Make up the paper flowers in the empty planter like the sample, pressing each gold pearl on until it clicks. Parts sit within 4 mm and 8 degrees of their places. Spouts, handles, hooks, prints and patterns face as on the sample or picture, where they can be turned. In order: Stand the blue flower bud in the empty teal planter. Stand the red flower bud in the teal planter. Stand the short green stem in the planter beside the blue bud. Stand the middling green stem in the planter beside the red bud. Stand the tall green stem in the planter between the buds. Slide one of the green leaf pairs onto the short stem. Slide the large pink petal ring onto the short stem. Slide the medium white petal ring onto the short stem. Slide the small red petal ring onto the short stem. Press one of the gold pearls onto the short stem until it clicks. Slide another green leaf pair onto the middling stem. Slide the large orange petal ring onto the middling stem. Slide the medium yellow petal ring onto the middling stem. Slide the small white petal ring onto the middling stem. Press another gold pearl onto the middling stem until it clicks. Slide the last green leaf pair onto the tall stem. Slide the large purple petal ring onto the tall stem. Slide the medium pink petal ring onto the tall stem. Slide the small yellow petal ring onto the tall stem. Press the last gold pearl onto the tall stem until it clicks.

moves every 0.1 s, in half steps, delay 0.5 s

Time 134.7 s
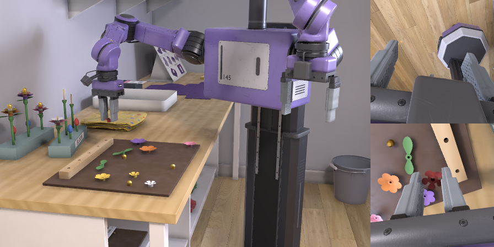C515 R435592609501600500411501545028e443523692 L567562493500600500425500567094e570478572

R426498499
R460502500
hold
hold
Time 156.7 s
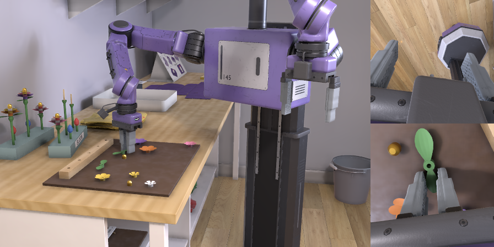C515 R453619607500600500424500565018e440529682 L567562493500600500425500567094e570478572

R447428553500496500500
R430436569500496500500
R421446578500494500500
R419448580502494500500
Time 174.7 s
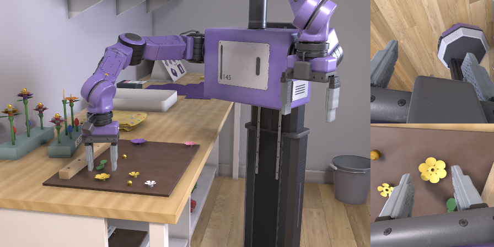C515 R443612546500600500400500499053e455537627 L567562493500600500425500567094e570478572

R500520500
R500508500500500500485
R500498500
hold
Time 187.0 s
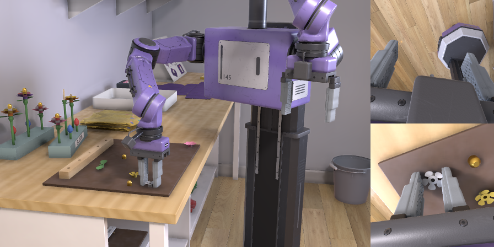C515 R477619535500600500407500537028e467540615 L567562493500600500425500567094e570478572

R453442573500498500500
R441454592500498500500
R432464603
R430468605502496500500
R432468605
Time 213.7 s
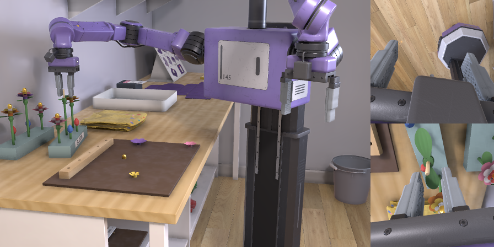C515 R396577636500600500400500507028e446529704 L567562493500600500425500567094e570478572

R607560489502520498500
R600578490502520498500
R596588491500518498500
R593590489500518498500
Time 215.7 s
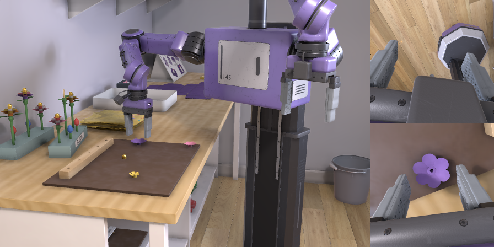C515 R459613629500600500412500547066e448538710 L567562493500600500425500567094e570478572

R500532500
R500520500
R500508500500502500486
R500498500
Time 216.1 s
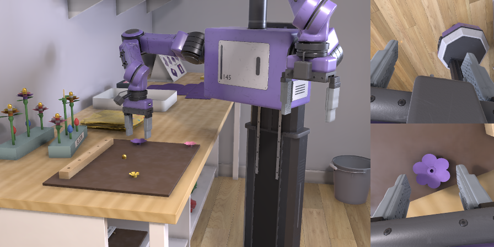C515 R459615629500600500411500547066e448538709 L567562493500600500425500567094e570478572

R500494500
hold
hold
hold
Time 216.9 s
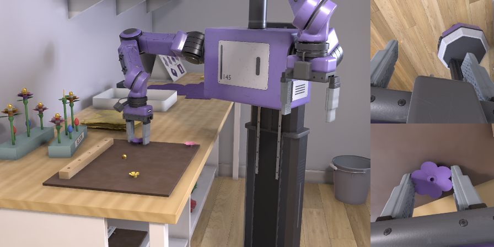C515 R459618629500600500412500547052e447537708 L567562493500600500425500567094e570478572

R484436502
R466420503500504500500
R442412504502506500500
R424414503502508500500
R412418505500508500500
R410420505500510500503
R408420505500510500500
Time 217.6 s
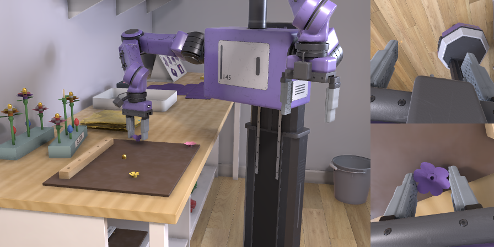C515 R458613629500600499412500547046e449538710 L567562493500600500425500567094e570478572

R408418505502510502500
R408420505502510502497
R410420505502510500500
R410420505500510500500
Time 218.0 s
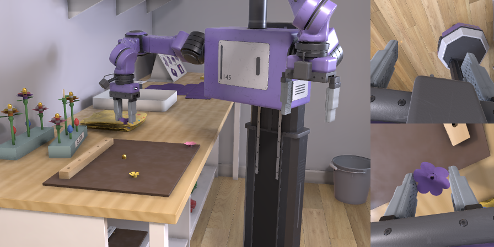C515 R446597630500600500414500551046e451539714 L567562493500600500425500567094e570478572

R408422503500510502500
R404434503500510502500
R406452505500510502500
R418476504500508500503e489478467
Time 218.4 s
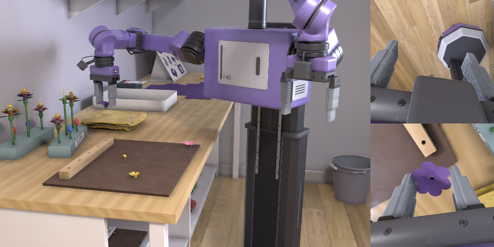C515 R430583631500600500417500556047e450535712 L567562493500600500425500567094e570478572

R438494504500506502500
R466502501500504502497
R486502501500502502500
hold
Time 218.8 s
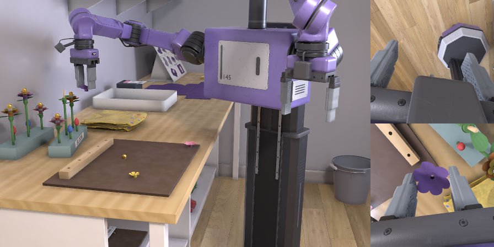C515 R411568632500600500421500562046e448526705 L567562493500600500425500567094e570478572

hold
hold
hold
hold
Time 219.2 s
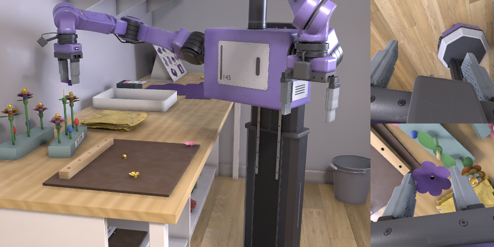C515 R401566633500600500424500565046e446524702 L567562493500600500425500567094e570478572

R500500500500500500503
hold
R500500500500500500497
hold
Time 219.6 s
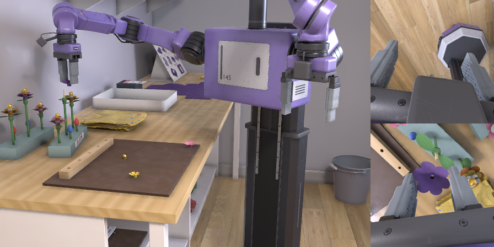C515 R401566633500600500424500565046e446525702 L567562493500600500425500567094e570478572

hold
R489504495
R477506492
R473508489
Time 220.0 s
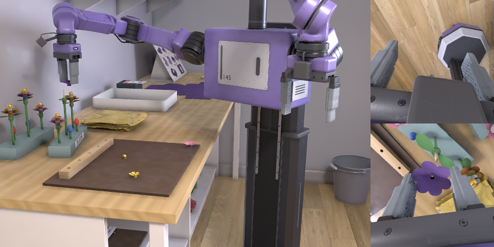C515 R401566633500600500424500565048e446525702 L567562493500600500425500567094e570478572

R475508490
R485510495
R496512500
R502512502
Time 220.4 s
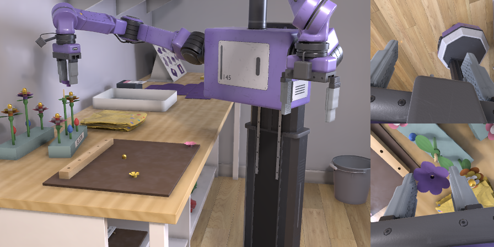C515 R400567632500600500424500565046e446524702 L567562493500600500425500567094e570478572

R502512502
hold
hold
hold
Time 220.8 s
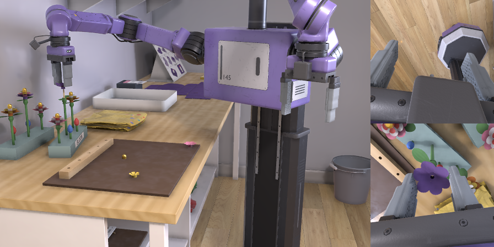C515 R396568631500600500424500565046e445523698 L567562493500600500425500567094e570478572

hold
hold
hold
R500498500
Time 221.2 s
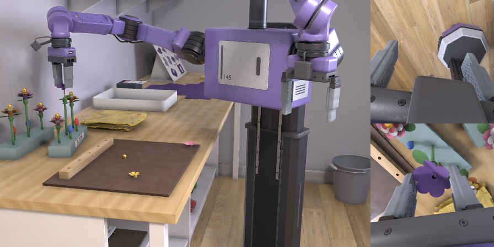C515 R396569631500600500424500564048e445524699 L567562493500600500425500567094e570478572

R502488502
R517482506
R531480511
R531486511
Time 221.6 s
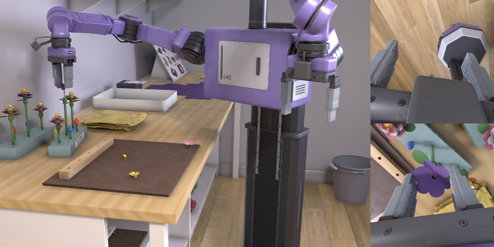C515 R396569631500600500424500564047e445524699 L567562493500600500425500567094e570478572

hold
hold
hold
hold
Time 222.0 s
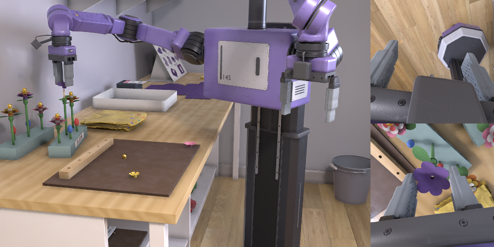C515 R398568631500600500424500565046e445524699 L567562493500600500425500567094e570478572

hold
R490502497
R479506492
R473508489
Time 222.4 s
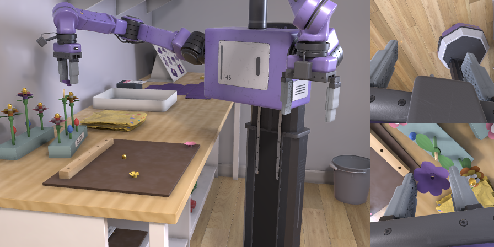C515 R401566633500600500424500565046e446524702 L567562493500600500425500567094e570478572

R477510490
R487510495
R496512500
R500510502
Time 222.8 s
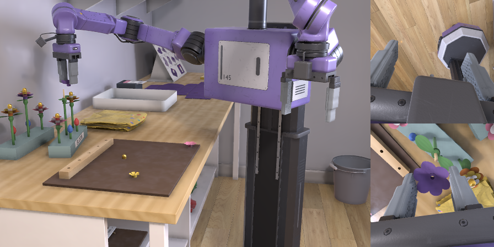C515 R400566632500600500424500565046e446524702 L567562493500600500425500567094e570478572

R502510502
R502508500
hold
hold
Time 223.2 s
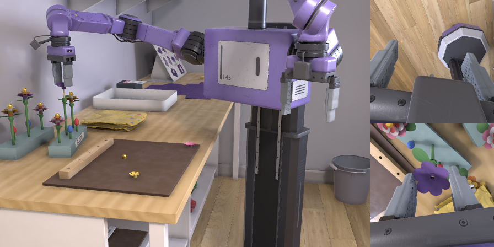C515 R396568631500600500424500565046e445523699 L567562493500600500425500567094e570478572

hold
R500514500502498500505
R500528500
R500536500
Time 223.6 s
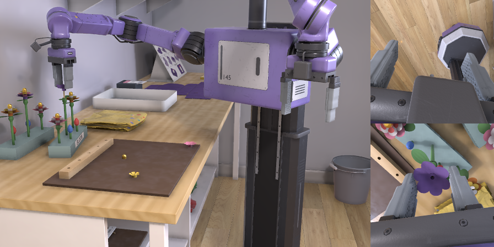C515 R396570631500600500424500565046e445524699 L567562493500600500425500567094e570478572

R498530500
R500518500
R500508500498500500510
hold
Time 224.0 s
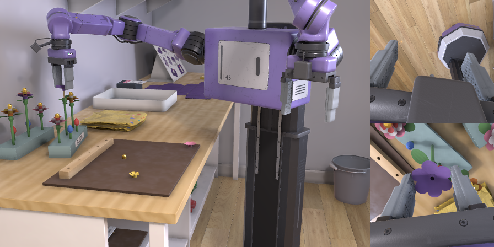C515 R397571631500600500423500564051e445524699 L567562493500600500425500567094e570478572

hold
hold
hold
R500498500
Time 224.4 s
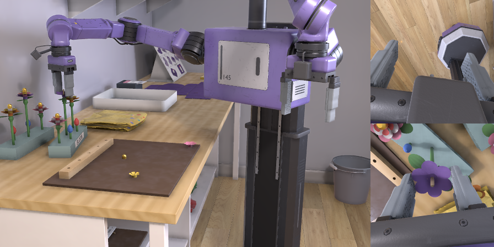C515 R396576631500600501423500564061e445526699 L567562493500600500425500567094e570478572

R500496500
R500494500
R500488500
R502472500
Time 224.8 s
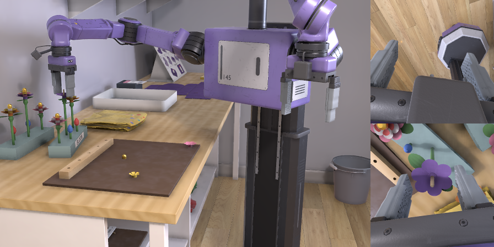C515 R396576631500600500423500564061e445526699 L567562493500600500425500567094e570478572

R502458500
R502454500
R500462500
hold
R498494500
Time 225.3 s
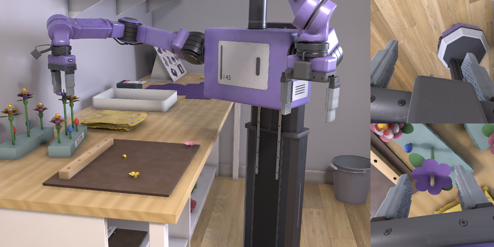C515 R396575631500600500423500564061e445526699 L567562493500600500425500567094e570478572

R500504500
hold
hold
hold
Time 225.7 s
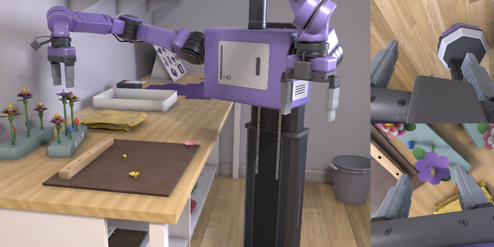C515 R397568631500600500423500564061e445523699 L567562493500600500425500567094e570478572

B499500499
B494500489
B486500472
R501498506500502500500 L500498504 B478501456
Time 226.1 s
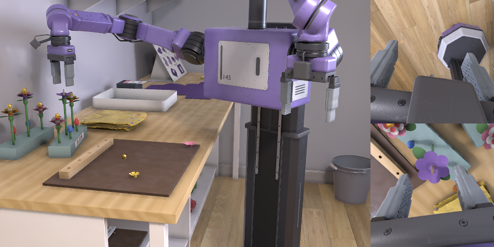C515 R396568631500600500423500564061e445523698 L567562493500600500425500567094e570478572

R501496512 L501494508 B474501450
B477501458
B487500476
R501500490
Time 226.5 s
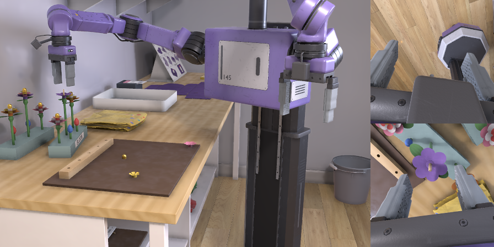C515 R397568634500600500424500565061e446523700 L565562493500600500427500568094e570478572

R496504484
L497506492
hold
hold
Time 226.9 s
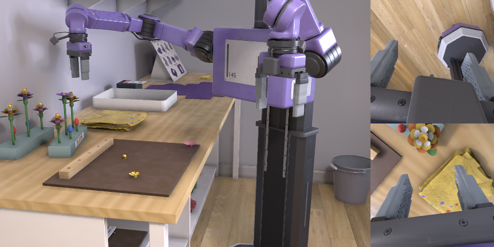C515 R405567667500600499434500575061e463523725 L553561504500600499436500577094e567478580

hold
hold
hold
hold
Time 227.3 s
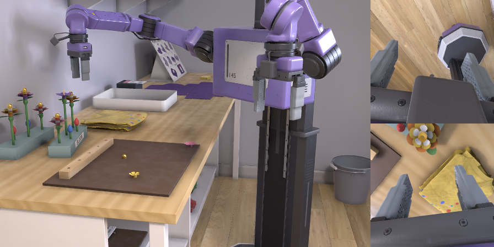C515 R404568664500600500434500575061e463523724 L552562502500600500436500577094e567478580

hold
hold
R502500500500500500492
R513506493500498500500
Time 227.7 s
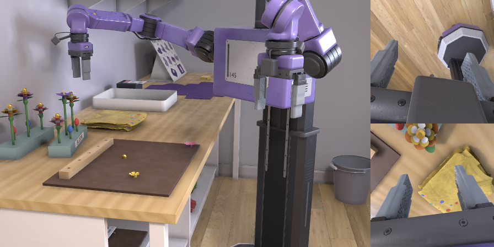C515 R404568664500600500434500575061e463523724 L553562503500600500436500577094e567478580

R531514487
R558526478500494500500
R581534470500492500500
R597542462500490500500
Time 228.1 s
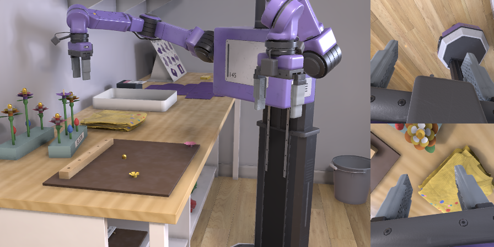C515 R404568665500600500434500575061e463523724 L553562503500600500436500577094e567478580

R604544458500490500500
R606546457500490498500
R608546457500488498500
R606548457500488498500
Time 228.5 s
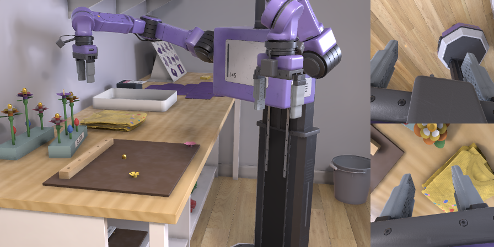C515 R411571662500600500432500574053e463524726 L553562503500600500436500577094e567478580

R608546457500488498500
R606546457500490498500
R606546457498490500500
R606548457498490500500
